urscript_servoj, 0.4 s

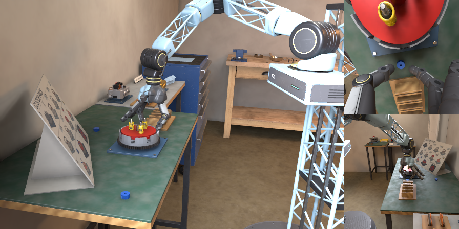R joints 56 70 61 113 99 -56 -103, 651 -115 895, 2 -1 -100, 88 -47 2, 36, tips 0 -31 176, 30 123 159, 0 29 178, -30 123 158. Torso joints 629. Base. Camera 664 1191 1353, -7 -95 -30, -100 6 3
servoj([0.9766, 1.2161, 1.0599, 1.9663, 1.7244, -0.9757, -1.7997])
rq_move(195)
set_thumb([0.000, -0.031, 0.176])
set_index([0.030, 0.123, 0.159])
set_middle([0.000, 0.029, 0.178])
set_ring([-0.030, 0.123, 0.158])
set_torso([0.629])
set_base([0.000, 0.000, 0.0000])

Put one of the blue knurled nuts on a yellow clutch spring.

servoj([0.9689, 1.2283, 1.0442, 1.9621, 1.7078, -0.9651, -1.7909])
set_index([0.030, 0.125, 0.156])
set_ring([-0.030, 0.125, 0.157])
set_base([0.000, 0.000, 0.0003])
